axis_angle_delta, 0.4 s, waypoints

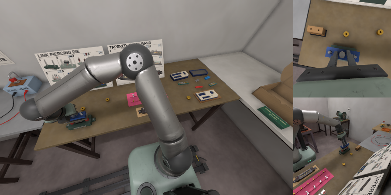R 348 474 105, 42 12 -90, 28 -96 0, 28. Base. Camera 6 133 585, 60 -14 -79, -23 -97 0

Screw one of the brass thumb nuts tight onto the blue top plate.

position: -0.3 -0.1 1.6; gripper: 2.8
base: 0.0 0.0 0.0
